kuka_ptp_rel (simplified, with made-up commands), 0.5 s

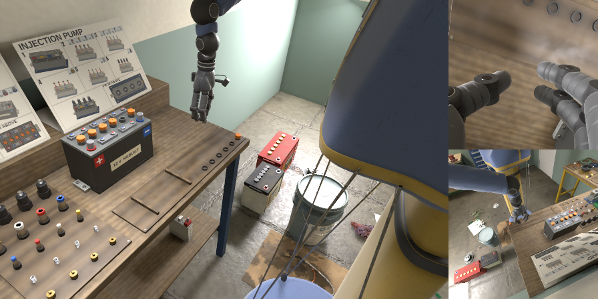R joints 88 44 -115 118 -65 -13 65, 602 -197 957, -1 4 -100, -11 99 4, 28, tips 0 -25 177, 15 25 178, -15 24 178. Torso joints 912. Base. Camera 167 704 1565, 28 -74 -61, -91 -41 9

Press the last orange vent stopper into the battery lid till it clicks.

PTP_REL {A1 -5.34, A2 9.87, A3 -4.59, A4 4.59, A5 5.78, A6 -8.39, A7 -7.85}
GRIP(27.9)
SET_torso({t1 3.5})
